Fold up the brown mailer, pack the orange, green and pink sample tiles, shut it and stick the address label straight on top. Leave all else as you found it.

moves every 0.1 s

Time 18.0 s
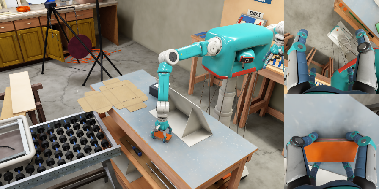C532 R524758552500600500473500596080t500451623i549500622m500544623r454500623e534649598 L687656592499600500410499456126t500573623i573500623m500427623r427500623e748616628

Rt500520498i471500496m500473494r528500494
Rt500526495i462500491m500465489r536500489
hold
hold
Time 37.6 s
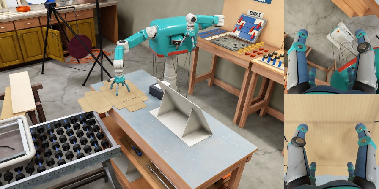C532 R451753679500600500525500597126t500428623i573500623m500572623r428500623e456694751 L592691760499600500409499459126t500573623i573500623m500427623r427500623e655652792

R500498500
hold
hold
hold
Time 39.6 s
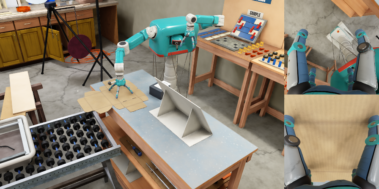C532 R452760679500600500525500597126t500407611i592500611m500592612r408500611e457697751 L592691760499600500409499459126t500573623i573500623m500427623r427500623e655652792

R500506501
R500502501
hold
Ri499500501
Ri497500503
Ri496500504
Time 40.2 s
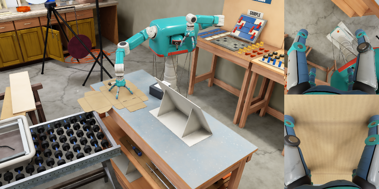C532 R452761679499600500525500597126t500407611i593500611m500593611r407500611e457697751 L592691760499600500409499459126t500573623i573500623m500427623r427500623e655652792

R500502500
R500504500
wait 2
R500504501i504500496
Rt500501500m500498501r501500501
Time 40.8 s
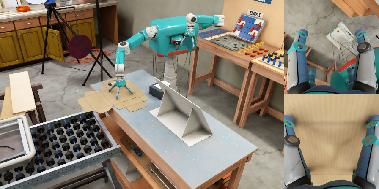C532 R453762679499600500525500597126t500407611i593500611m500593611r407500611e458698750 L592691760499600500409499459126t500573623i573500623m500427623r427500623e655652792

R499504501t500502501m500497502
Ri500500499r502500502
Rt500501501m500495504r503500503
Ri497500502m500494505r504500503
R500504501
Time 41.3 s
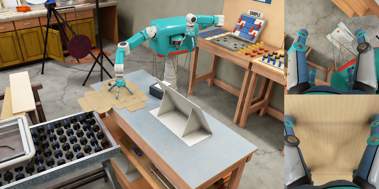C532 R452762679500600500525500597126t500407610i595500609m500593611r408500612e458698750 L592691760499600500409499459126t500573623i573500623m500427623r427500623e655652792

hold
R500505501
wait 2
R496505507
R491505514500499500500
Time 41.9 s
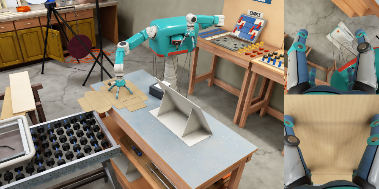C532 R452762681500600500524500597126t500407610i595500609m500593611r408500611e457698751 L593691760499600500409499459126t500573623i573500623m500427623r427500623e655652792

R485506522i497500504m500499501r500500499
R482506527500499500500i496500504
R481506529500498500500m500498501
R481506530500498500500i494500505m500499500
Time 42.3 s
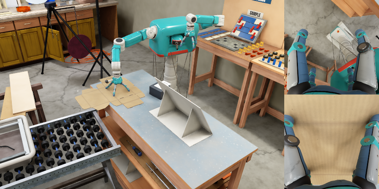C532 R445762691499600500522500598126t500407610i595500610m500594610r407500610e448694760 L592691760499600500409499459126t500573623i573500623m500427623r427500623e655652792

R483506532500498499500i498500501r502500502
R486506533500497499500i499500501m500496503r504500504
R489506534500496499500
R492506535500495498500
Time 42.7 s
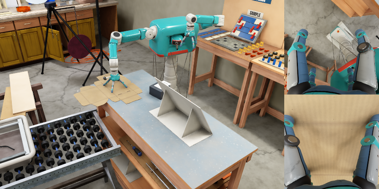C532 R439762704499600499517501599126t500407610i595500610m500595609r406500610e440684771 L592691760499600500409499459126t500573623i573500623m500427623r427500623e655652792

R496507536501495499500m500496504r502500502
R500507536501495499500i498500502r503500502
R508507533r504500503
R516507530500498499500m500493506r505500504
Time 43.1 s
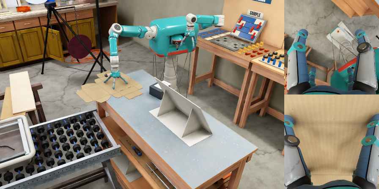C532 R441762717499600499511501599126t500407610i596500609m500595609r407500610e439668776 L592691760499600500409499459126t500573623i573500623m500427623r427500623e655652792

R523507527i497500503m500491507r506500505
R527507525501499499500m500490508r507500505
R528507523
R527507523
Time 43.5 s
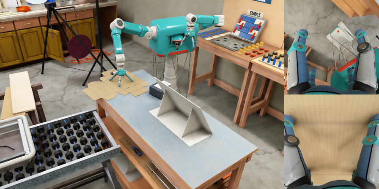C532 R452762726500600500510500600126t500407610i596500609m500594610r407500611e444657776 L592691760499600500409499459126t500573623i573500623m500427623r427500623e655652792

R528507523500500500500
R528507523
R528507523
R527507523m500502497r501500500
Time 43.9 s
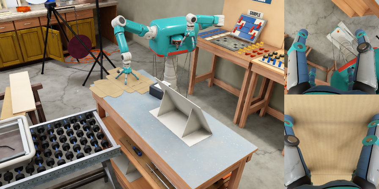C532 R464762734500600500509500600126t500407610i596500609m500595610r407500611e447651775 L592691760499600500409499459126t500573623i573500623m500427623r427500623e655652792

R527507523500500500500m500504496r501500501
R527507522
R527506522r503500504
R526506522m500499500r505500505
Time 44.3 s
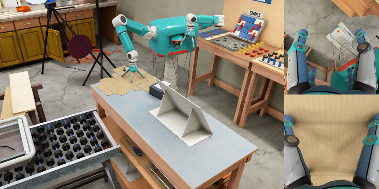C532 R476762742500600499509501600126t500406610i597500608m500599606r405500609e449649774 L592691760499600500409499459126t500573623i573500623m500427623r427500623e655652792

R521506519r507500506
R515506515
R507506509501499500500m500497502
Rm500497502r506500504
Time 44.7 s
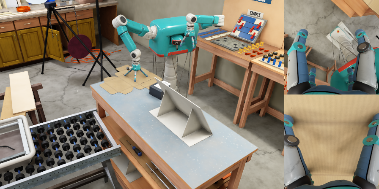C532 R482762746500600499508501600126t500406610i597500608m500597607r406500610e449650774 L592691760499600500409499459126t500573623i573500623m500427623r427500623e655652792

hold
hold
R502506504
R506505505m500497503
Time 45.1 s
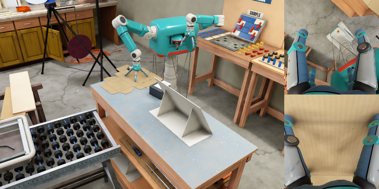C532 R483762747500600499508501600126t500406609i597500608m500597607r406500610e449650774 L592691760499600500409499459126t500573623i573500623m500427623r427500623e655652792

R510505506
R512505507
R511504507m500498502
R508504505m500499501
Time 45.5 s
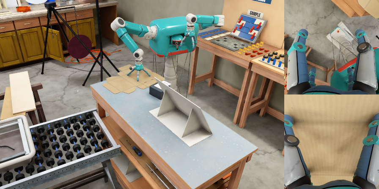C532 R488762748500600499508501600126t500406610i597500608m500598607r406500610e446655774 L592691760499600500409499459126t500573623i573500623m500427623r427500623e655652792

hold
Rm500498501
hold
R498504503m500498502
